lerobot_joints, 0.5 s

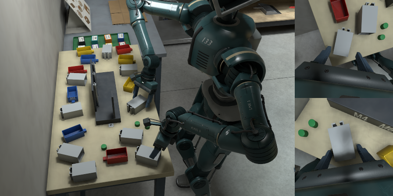R joints 98 28 -131 127 -132 50 81, 357 -76 911, 28 20 -94, 58 -81 0, 78. L joints 101 78 -125 135 63 -55 -146, 354 260 961, 29 -17 -94, -50 -86 0, 78. Torso joints 477. Base. Camera 523 967 1875, -14 -73 -67, -98 18 0
{"right_j1.pos": 98.2, "right_j2.pos": 28.0, "right_j3.pos": -131.3, "right_j4.pos": 126.5, "right_j5.pos": -132.0, "right_j6.pos": 50.0, "right_j7.pos": 80.5, "right_grip.pos": 71, "left_j1.pos": 100.9, "left_j2.pos": 77.8, "left_j3.pos": -124.5, "left_j4.pos": 135.2, "left_j5.pos": 62.7, "left_j6.pos": -55.2, "left_j7.pos": -145.7, "left_grip.pos": 71, "t1.pos": 477.0, "forward.pos": 0.0, "left.pos": 0.0, "turn_left.pos": 0.0}

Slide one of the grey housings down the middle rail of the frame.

{"right_j1.pos": 93.7, "right_j2.pos": 29.1, "right_j3.pos": -129.7, "right_j4.pos": 124.9, "right_j5.pos": -134.6, "right_j6.pos": 51.3, "right_j7.pos": 79.3, "right_grip.pos": 71, "left_j1.pos": 100.5, "left_j2.pos": 77.6, "left_j3.pos": -124.8, "left_j4.pos": 135.0, "left_j5.pos": 62.0, "left_j6.pos": -54.7, "left_j7.pos": -145.3, "left_grip.pos": 71, "t1.pos": 480.7, "forward.pos": -0.1, "left.pos": -0.1, "turn_left.pos": 0.0}
